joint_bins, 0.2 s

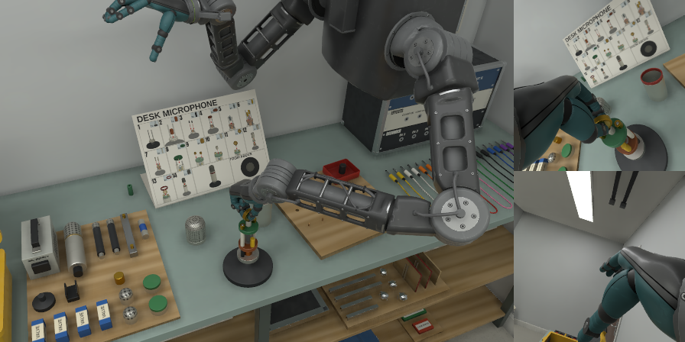R joints 36 15 -29 128 -6 -67 44, 583 -62 630, 76 30 -57, 61 -7 79, 96, tips 15 -12 123, 21 106 124, 4 106 125, -13 107 122. L joints 22 52 -50 116 68 -52 -31, 396 117 208, 2 -5 -100, -27 96 -5, 4, tips 16 -37 124, 22 -56 125, 7 -55 125, -10 -43 56. Torso joints 601. Base. Camera 734 885 1009, -33 -71 -62, -91 41 2

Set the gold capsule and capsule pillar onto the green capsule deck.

128 128 128 128 128 128 128 255 128 128 128 128 128 128 128 128 128 128 128 128 128 128 128 128 128 128 128 7 126 149 136 128 117 132 129 118 133 128 128 128 128 128 128 128
